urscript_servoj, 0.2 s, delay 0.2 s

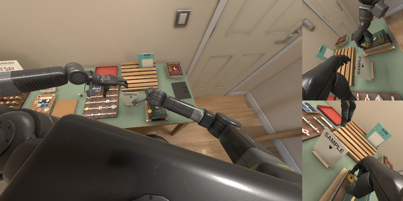R joints 44 7 -81 100 15 -77 56, 353 128 79, -1 1 -100, 86 52 -1, 21, tips 15 22 124, 15 73 125, 6 43 74, -10 40 65, -21 39 59. L joints 95 94 -121 128 79 -34 -10, 307 315 162, 0 0 -100, -73 68 0, 96, tips 15 23 117, 21 -117 118, 4 -118 119, -13 -118 115, -28 -115 94. Torso joints 396. Base. Head 17 62. Camera 52 21 669, 45 14 -88, 29 -96 0
servoj([0.7619, 0.1167, -1.4123, 1.7481, 0.2614, -1.3419, 0.9799]) # right
rq_move(198) # right
set_thumb([0.015, 0.022, 0.124]) # right
set_index([0.015, 0.073, 0.125]) # right
set_middle([0.006, 0.043, 0.074]) # right
set_ring([-0.010, 0.040, 0.065]) # right
set_little([-0.021, 0.039, 0.059]) # right
servoj([1.6522, 1.6414, -2.1051, 2.2394, 1.3787, -0.5849, -0.1680]) # left
rq_move(0) # left
set_thumb([0.015, 0.023, 0.117]) # left
set_index([0.021, -0.117, 0.118]) # left
set_middle([0.004, -0.118, 0.119]) # left
set_ring([-0.013, -0.118, 0.115]) # left
set_little([-0.028, -0.115, 0.094]) # left
set_torso([0.396])
set_base([0.000, 0.000, 0.0000])
set_head([0.2953, 1.0805])

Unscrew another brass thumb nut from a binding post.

servoj([0.6938, 0.0295, -1.3856, 1.7080, 0.0992, -1.5430, 1.1949]) # right
rq_move(223) # right
set_thumb([0.015, 0.028, 0.124]) # right
set_index([0.015, 0.065, 0.125]) # right
set_middle([0.006, 0.044, 0.074]) # right
set_ring([-0.010, 0.040, 0.066]) # right
servoj([1.6527, 1.6401, -2.1047, 2.2420, 1.3729, -0.5862, -0.1608]) # left
set_index([0.021, -0.117, 0.117]) # left
set_middle([0.004, -0.118, 0.118]) # left
